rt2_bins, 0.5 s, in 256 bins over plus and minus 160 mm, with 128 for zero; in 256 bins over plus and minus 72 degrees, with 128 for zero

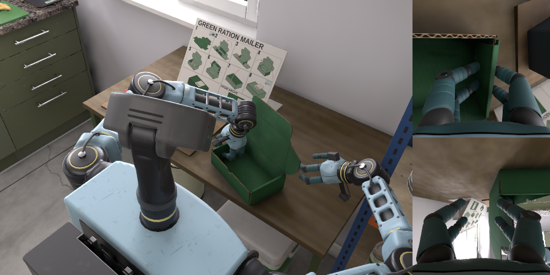R 608 -59 974, 24 78 -57, -95 30 1, 52, tips 19 -34 131, 19 34 131, -19 34 131, -19 -34 131. L 570 219 896, 11 32 -94, 28 90 34, 4, tips 19 12 128, 19 -8 127, -19 -9 127, -19 11 128. Base. Camera -209 -310 1815, 58 46 -68, 63 -77 1

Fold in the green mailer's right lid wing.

0 101 148 130 129 130 127 137 128 128 128 128 128 128 128 129 127 128 128 128 128 127 128 128 128 128 255 128 128 128 128 128 128 128 128 128 128 128 128 128 128 128
